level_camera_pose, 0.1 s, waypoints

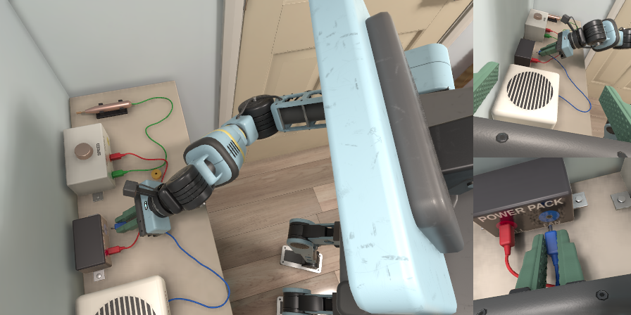R -203 748 189, -75 63 -21, -27 0 96, 13. L -91 478 -174, -24 38 89, 97 0 26, 110. Base. Camera 784, 7 90 44, 100 -8 0
R449687297425563479473500596013 L477620206476538589597500526110 B500500500

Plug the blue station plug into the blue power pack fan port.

R447687297425563479473500596000
